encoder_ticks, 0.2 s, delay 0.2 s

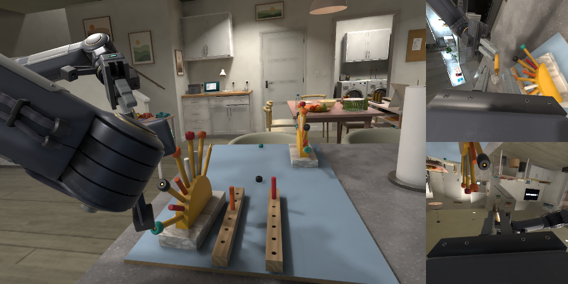R joints 43 4 -8 107 67 87 -137, 405 -342 260, 65 75 -14, -76 62 -18, 11. L joints -25 58 39 45 3 71 21, 448 -269 306, -28 -78 -56, 30 49 -82, 30. Torso joints 529. Base. Camera 139 -718 361, 76 61 -25, 61 -79 -7
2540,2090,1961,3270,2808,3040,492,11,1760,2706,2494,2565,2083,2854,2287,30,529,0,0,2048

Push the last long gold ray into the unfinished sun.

2539,2090,1962,3271,2808,3038,493,0,1761,2706,2494,2565,2084,2854,2286,30,529,29,36,1993
